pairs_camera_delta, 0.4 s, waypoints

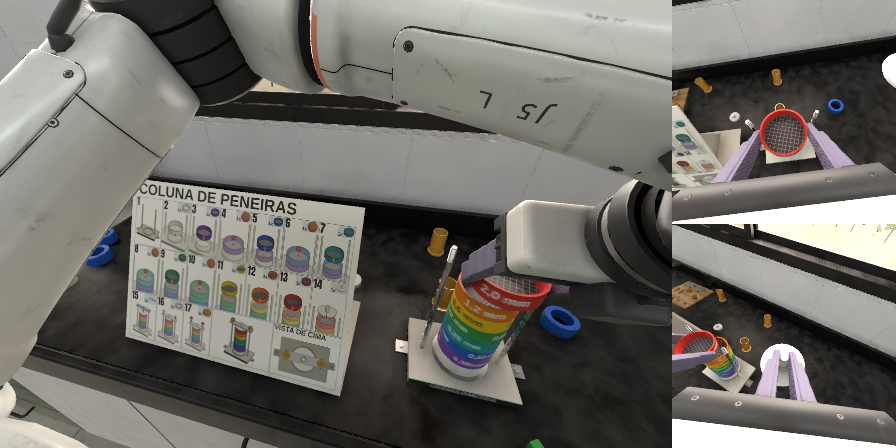R 419 3 277, -12 14 98, 99 -10 13, 16. L 208 64 314, 14 32 94, 97 13 -19, 81. Base. Head 25 34. Camera 1366, 0 -83 -56

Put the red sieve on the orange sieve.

R: position x=+0 y=+0 z=+0 rotation rx=-0.2 ry=-0.1 rz=+0.2 grip=-5 | L: position x=+5 y=+6 z=+31 rotation rx=+0.3 ry=-0.9 rz=-0.6 grip=-5 | base forward=-1 left=+0 turn_left=+0.0 | head pan=-0.1 tilt=+0.0
